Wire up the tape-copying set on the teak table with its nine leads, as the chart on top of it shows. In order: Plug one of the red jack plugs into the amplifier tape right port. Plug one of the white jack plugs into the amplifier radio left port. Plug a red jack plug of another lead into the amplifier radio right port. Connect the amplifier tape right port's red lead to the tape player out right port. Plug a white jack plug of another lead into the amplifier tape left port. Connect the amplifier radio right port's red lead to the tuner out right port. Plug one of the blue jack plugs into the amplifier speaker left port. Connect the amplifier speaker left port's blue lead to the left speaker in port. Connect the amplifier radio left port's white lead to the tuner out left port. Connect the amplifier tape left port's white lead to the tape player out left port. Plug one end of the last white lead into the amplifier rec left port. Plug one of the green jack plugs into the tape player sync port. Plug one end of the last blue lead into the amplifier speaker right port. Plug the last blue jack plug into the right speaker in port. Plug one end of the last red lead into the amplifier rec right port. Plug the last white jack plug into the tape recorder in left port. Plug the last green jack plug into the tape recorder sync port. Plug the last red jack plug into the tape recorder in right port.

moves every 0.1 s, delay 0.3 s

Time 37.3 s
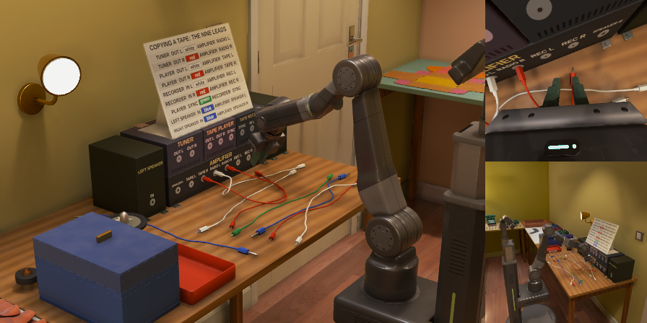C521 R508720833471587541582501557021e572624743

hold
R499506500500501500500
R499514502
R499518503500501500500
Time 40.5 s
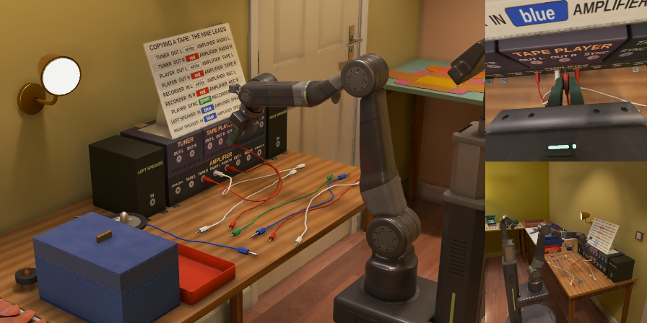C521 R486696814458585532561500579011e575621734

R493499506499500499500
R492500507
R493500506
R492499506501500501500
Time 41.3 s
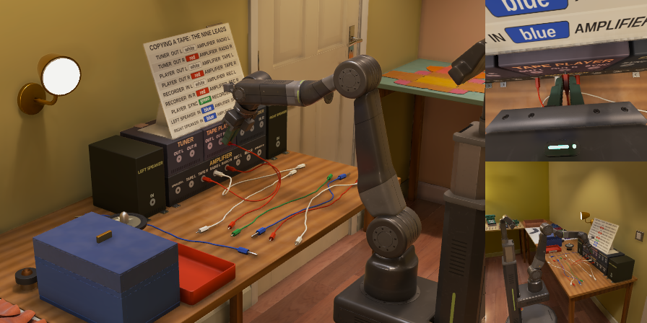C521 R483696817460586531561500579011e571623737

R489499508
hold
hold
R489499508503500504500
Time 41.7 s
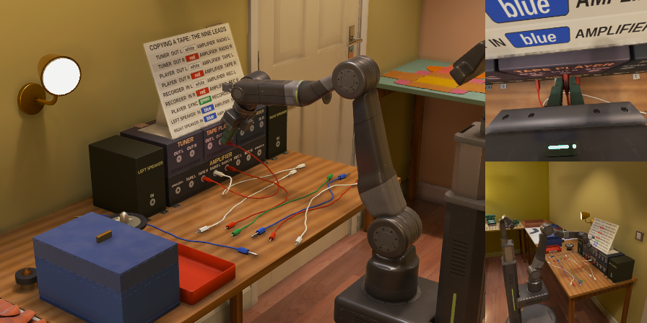C521 R482696818460586531561500579011e569624738

R488498509
R489498509503500504500
hold
hold
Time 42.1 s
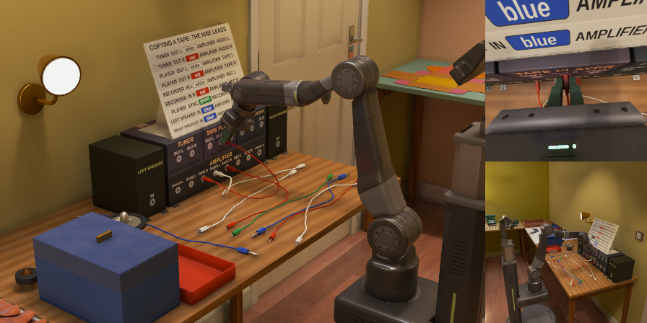C521 R481696818459586531561500579011e569624738

R492499506503500503500
R495499504502500502500
R497499502501500501500
R500499501500500501510
R500499500
hold
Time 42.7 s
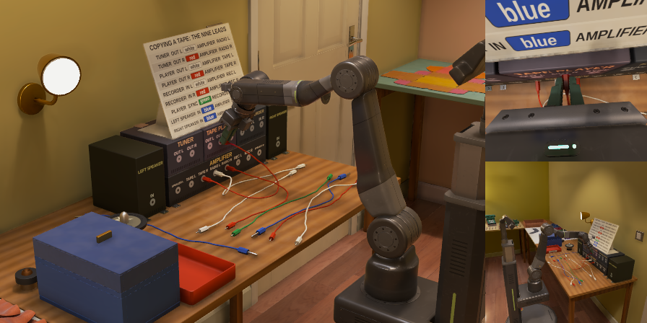C521 R481696818460586531561500579011e569624738

hold
hold
R500499500500500500500
R501497499
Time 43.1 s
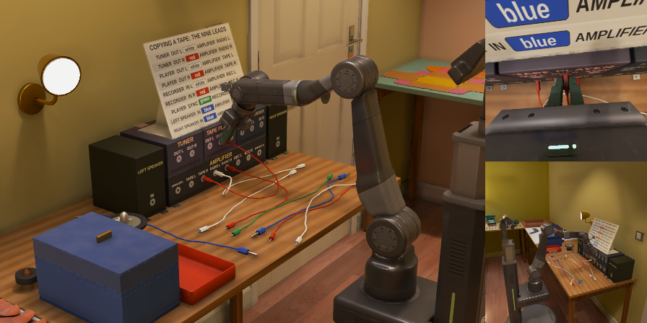C521 R481696818460586531561500579011e569624738

R504491497500498500500
R507485492500496500500
R506486483500491500500
R503492474500486500500
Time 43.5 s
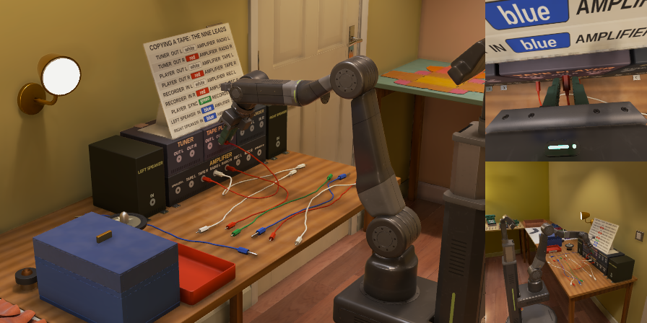C521 R481696819460586531561500579021e569624738

R500500467500483500500
R497507463500482500500
R495512461500481500500
R494515460500481500500
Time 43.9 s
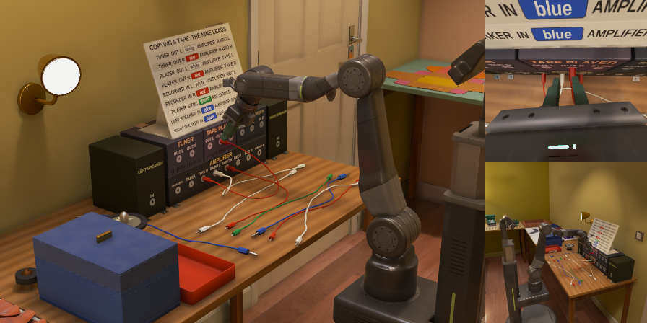C521 R483691812456586526551500586021e574622734

R494515460500482500500
R494515461499482500500
R494514461499481500500
R495514461500481500500
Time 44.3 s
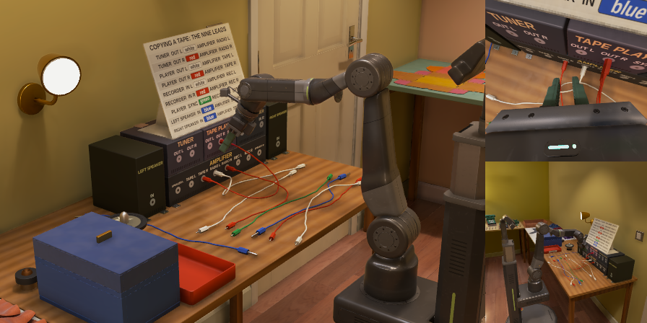C521 R481696796451586513525500597021e578621730

R495513460500482500500
R496513460500482500500
R496513461500482500500
R495513460499481500500
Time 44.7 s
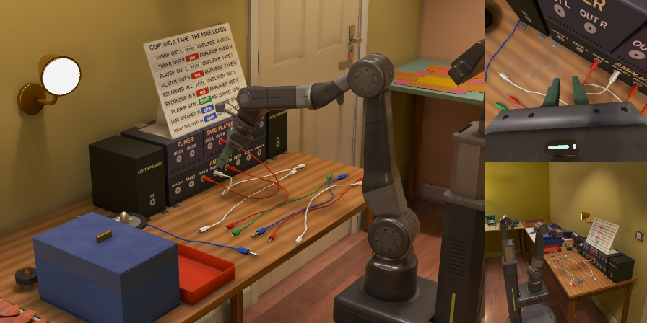C521 R478702779449586499498500600021e579620728

R495513460499481499500
R495513460500482500500
R495515460500482500500
R495516460500482500500
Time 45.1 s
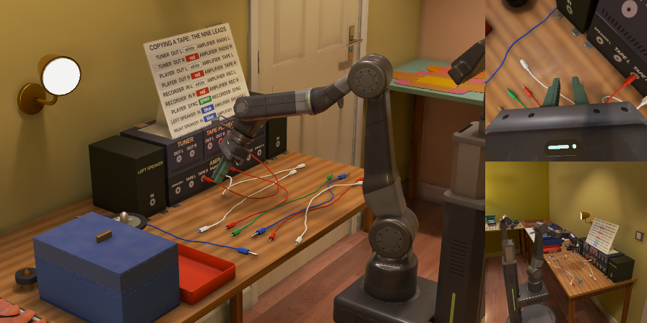C521 R476708762452586486472500596021e578620727

R495518463500482500500
R495518467500483500500
R495517477499487500500
R496513487499491500500
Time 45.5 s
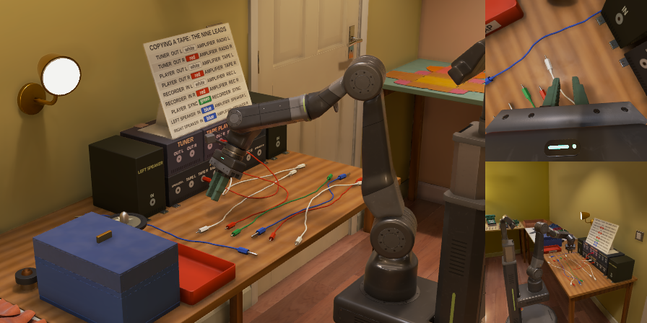C521 R473714747457587475450500587021e573621725

R499507495
hold
R501499500500500500500
hold
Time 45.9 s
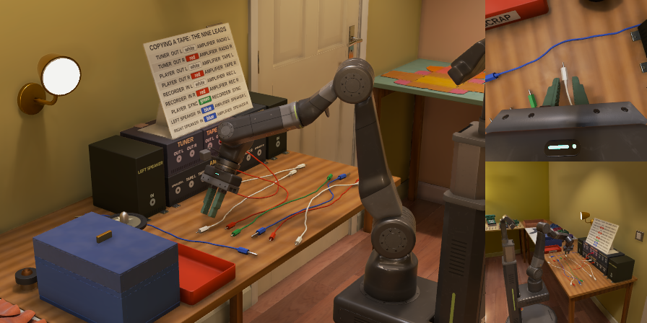C521 R471722735464587465431500573021e567623725

hold
hold
R499507497500499500500
R496515494
R494519492500498500500
